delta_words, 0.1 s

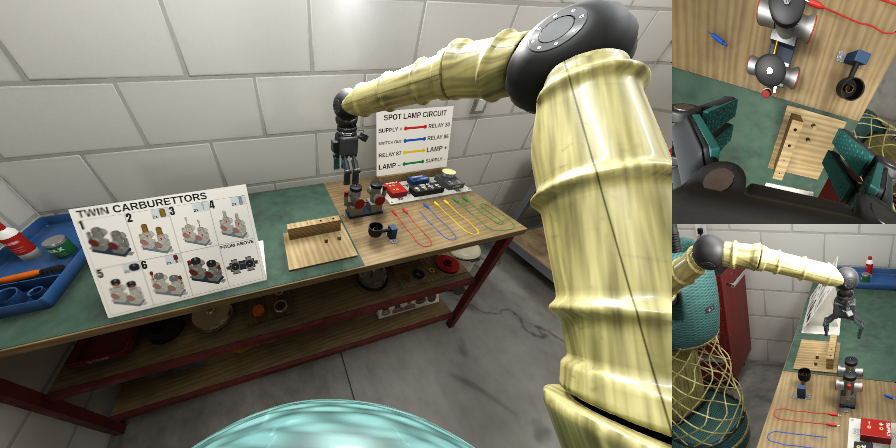R 34 379 741, 0 100 0, 27 0 -96, 112. Camera 591, 0 63 78, 100 0 0

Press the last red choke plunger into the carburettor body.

done
